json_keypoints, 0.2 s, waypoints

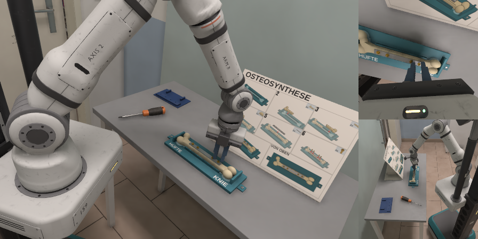R 467 271 62, 0 0 -100, 99 -12 0, 14. Base. Camera 433 -363 596, -15 82 -56, 96 26 12
{"arm": {"points": [466.7, 271.4, 181.7, 449.6, 273.0, 61.7, 483.7, 269.0, 61.7]}, "base": [0.0, 0.0, 0.000]}

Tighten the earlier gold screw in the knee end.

{"arm": {"points": [468.5, 270.0, 181.2, 452.3, 264.3, 61.3, 484.9, 274.8, 61.2]}, "base": [-0.2, 0.0, -0.001]}
